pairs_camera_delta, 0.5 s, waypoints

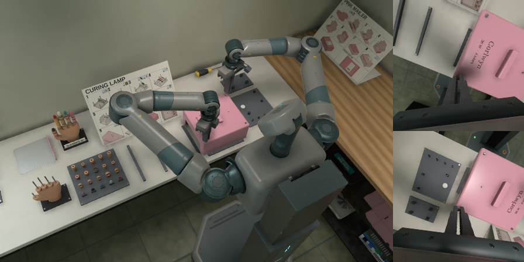R 153 -205 1740, -4 57 82, -74 54 -41, 7. L 44 31 1603, -3 57 82, 51 -69 51, 7. Base. Camera 1464, 4 -57 -82

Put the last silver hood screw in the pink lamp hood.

R: position x=-14 y=+3 z=+9 rotation rx=+0.5 ry=-4.4 rz=-6.1 grip=-7 | L: position x=+0 y=+0 z=+0 rotation rx=+0.0 ry=-0.1 rz=+0.1 grip=-7 | base forward=+0 left=+0 turn_left=+0.0
